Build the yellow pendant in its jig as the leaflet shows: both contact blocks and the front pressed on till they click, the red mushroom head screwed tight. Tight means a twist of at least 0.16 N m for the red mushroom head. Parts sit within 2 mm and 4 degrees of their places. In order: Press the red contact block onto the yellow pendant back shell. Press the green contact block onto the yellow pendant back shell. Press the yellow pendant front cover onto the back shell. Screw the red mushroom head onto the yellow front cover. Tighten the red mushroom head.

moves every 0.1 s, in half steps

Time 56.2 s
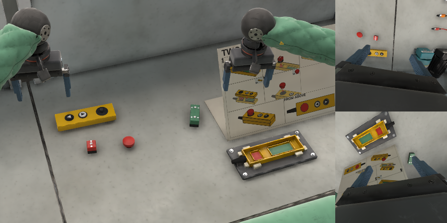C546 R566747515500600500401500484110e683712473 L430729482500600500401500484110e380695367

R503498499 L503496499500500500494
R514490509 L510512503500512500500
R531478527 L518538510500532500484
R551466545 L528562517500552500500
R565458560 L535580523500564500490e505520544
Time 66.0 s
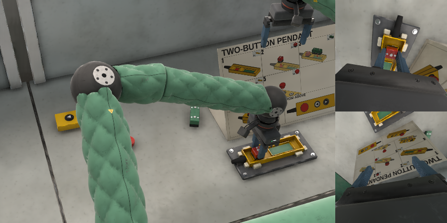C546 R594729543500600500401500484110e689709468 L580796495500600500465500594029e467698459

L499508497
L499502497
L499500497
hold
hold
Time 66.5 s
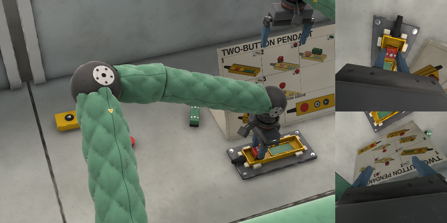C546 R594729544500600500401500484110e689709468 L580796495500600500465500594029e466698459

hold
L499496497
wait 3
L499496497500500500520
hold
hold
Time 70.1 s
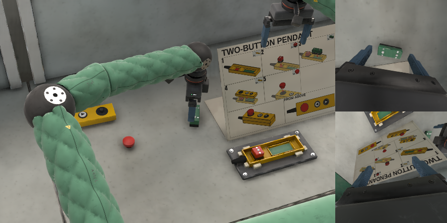C546 R594729543500600500401500484110e690709468 L531793537499600500507500600100e440710452

hold
hold
L508510496501500498497
L516524497501500498490
L516530497
L509526499500500500500
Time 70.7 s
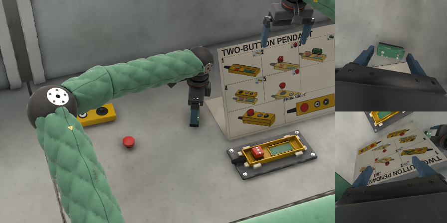C546 R594729544500600500401500484110e690709468 L533798537500600500507500600090e441713454

L501516498
hold
hold
L499496497500500500460
L499496497500500500460
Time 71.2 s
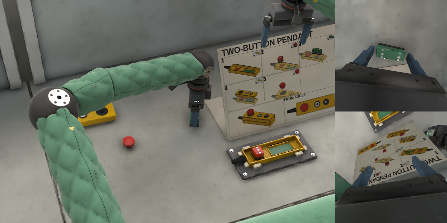C546 R594729543500600500401500484110e690709468 L533800537500600500507500600090e441714454

L499498497500500500460e514506509
L499498497500500500490
L499498497500500500490
L499498497500500500490
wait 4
L498472493
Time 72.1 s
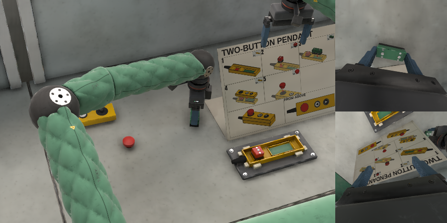C546 R594729543500600500401500484110e690709468 L534800537500600500507500600075e442713454

L499448483500496500500
L504436455500482500500e492472487
L507440425500466500500e486460479
L509456404500450500500e481458475
L511476399500438500500e482462476
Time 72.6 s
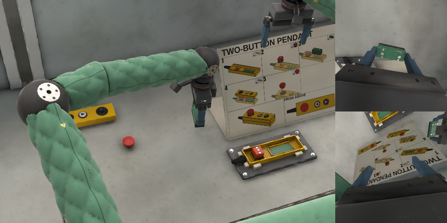C546 R594729543500600500401500484110e690709468 L535787523500600501484499599075e437702448

L522488398498432499500e495468484
L533492401498432499500e509470490
L553492412498430499500e532464499
L571490428498432499500e553466512
L589488448500432500500e576468524
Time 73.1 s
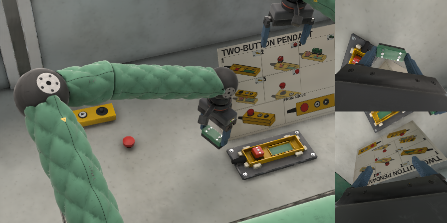C546 R594729543500600500401500484110e690709468 L548785499500600500428500569075e441690444

L596488469500432500500e590472528
L602490488501430498500e604476530
L602490501501430498500e608482530
L600490508501432498500e609486526
L599490510501434498500e610490522
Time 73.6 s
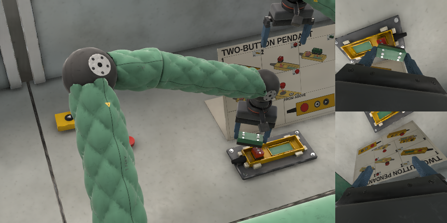C546 R594729544500600500401500484110e689709468 L575783498500600500401500512075e468680450

L595492511501436498500e607496519
L587498510502442501500e600502517
L571506508502458501500e584512518
L555514505501476498500e564520518
L535524503501488498500
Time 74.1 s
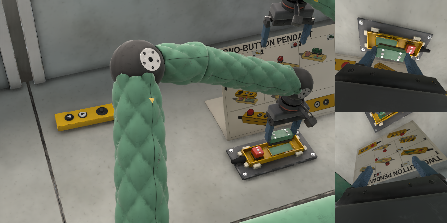C546 R594729543500600500401500484110e689709468 L597785501500600500406499467075e491678453

L520530502
L506524500
L501514498
L499506497
hold
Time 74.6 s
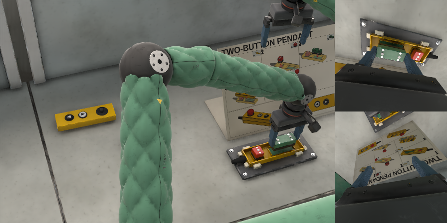C546 R594729544500600500401500484110e689709468 L600791502500600500406500465075e495681455

hold
L499498497
hold
hold
L499502497
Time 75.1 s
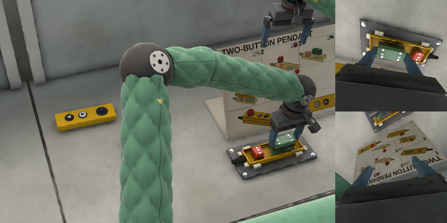C546 R594729544500600500401500484110e689709468 L600791502500600500406500466075e495681456

L499510497
L499514497
L499512497
L499510497
L499508497
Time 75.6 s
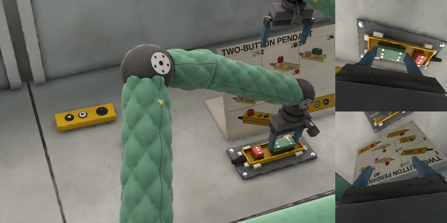C546 R594729544500600500401500484110e689709468 L600795502500600500406500466075e495683457

L499508497e510516509
L499508497e510516509
L499512497e509522511
L499516497e508526513
Le507524513
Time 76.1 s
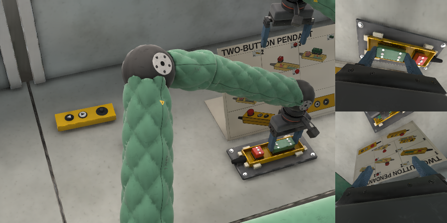C546 R594729543500600500401500484110e689709468 L600796502500600500406500466075e496683457

hold
L499506497
L499500497
L499498497
hold
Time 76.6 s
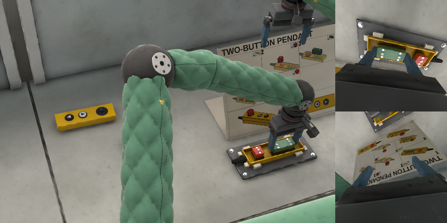C546 R594729544500600500401500484110e689709468 L600796502500600500406500466075e496683457

hold
hold
L497498497500500500520
hold
hold
hold
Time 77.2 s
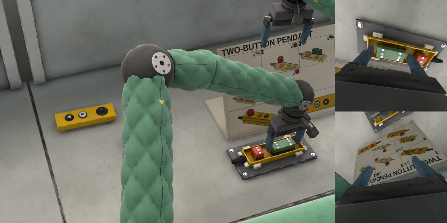C546 R594729543500600500401500484110e689709468 L600796502500600500406500466095e496683457

hold
hold
L494470498
L484446497500498500500e486488491
L452440493500492500500e459476483
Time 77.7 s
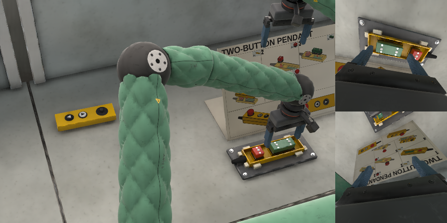C546 R594729544500600500401500484110e689709468 L598789501500600500407500464095e493680455

L418456489500484500500e435476482
L396472490501474498500e421478479
L392490491500470500497e423486478
L392498491500470500500e427492479
L390498491499470502500e426490477
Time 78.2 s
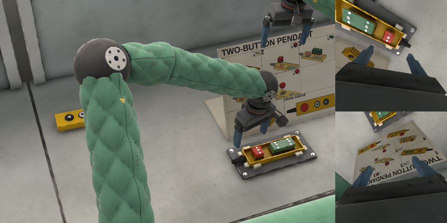C546 R594729544500600500401500484110e689709468 L570785498501600501418501443092e472671446

L391498493499470502500e430494476
L389500499500468500500e431498474
L392500504500468500500e427508477
L390500510500468500497e410534487
L390500516500468500500e405546489
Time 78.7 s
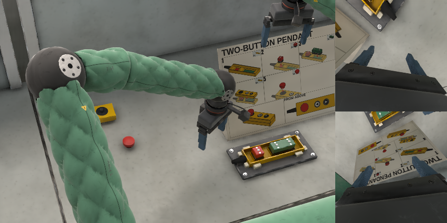C546 R594729543500600500401500484110e689709468 L541786499500600501439501421089e450670436

L389502520497468501500e402558490
L394500523499470502500e404570493
L394502530500470500500e409572490
L394500536500468500500e427556486
L398500537500468500497e435560488
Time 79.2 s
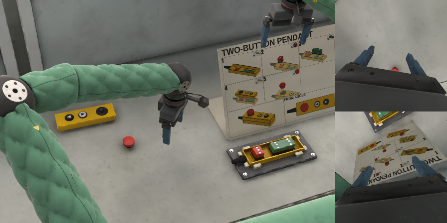C546 R593729543500600500401500484110e690709468 L512786507501600500464500407089e425683429

L400500538501470503500e441556488
L398500539502470501500
L397498541500468500500e450556486
L398500539500468500500e455558490
L398502539500470500500e469538490
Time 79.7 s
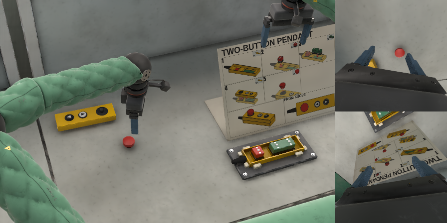C546 R593729543500600500401500484110e690709468 L484787517501600500492500400086e409696422

L400500540502470501497e480522492
L400498538501468503500e476540497
L400498540499468502500e473554500
L402502538500470500500e482544503
L407504536502472501500e491528503
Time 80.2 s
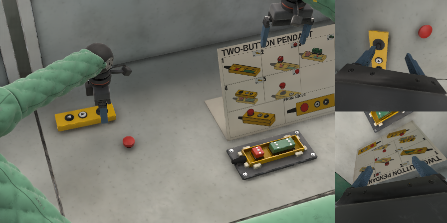C546 R593729544500600500401500484110e690709468 L457788527501600500521500402083e401704417

L421506530502478501500e498522508
L438506525502484501500
L460510515
L474512509499498502500
L489510503
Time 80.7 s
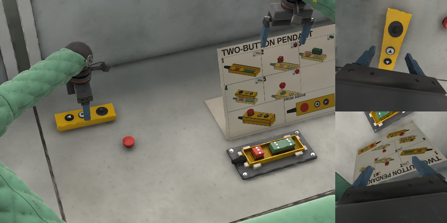C546 R593729543500600500401500484110e690709468 L444792532500600500530500405083e398708416

L498504499
L501500498
hold
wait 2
L503498499
L504496499
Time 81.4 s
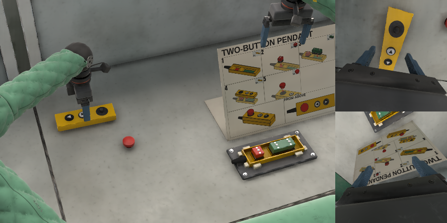C546 R593729543500600500401500484110e690709468 L444792532500600500530500405083e398708416

hold
hold
hold
L501518496500500500493
L501538496500500500487
L501544498e510522522
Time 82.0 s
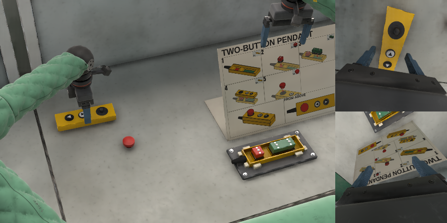C546 R593729543500600500401500484110e690709468 L445797532500600500530500405071e398710417

L500534500
L501520498
L501506496
hold
L501496498502500501460
